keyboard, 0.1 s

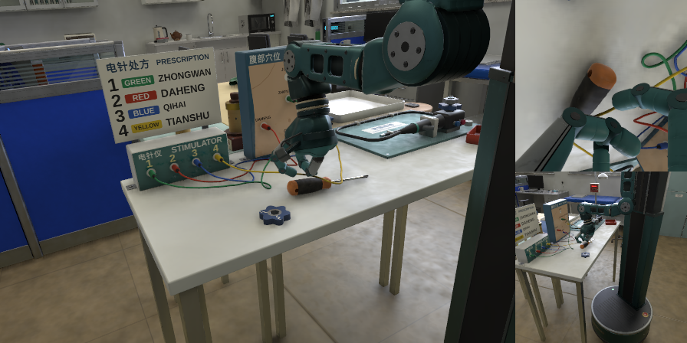R 73 316 700, -13 93 36, -30 -38 87, 33, tips 0 29 106, 19 11 137, -19 11 137. Base. Camera 348, -3 39 92, 100 7 0

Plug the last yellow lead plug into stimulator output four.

> f3 s1 k1 x1
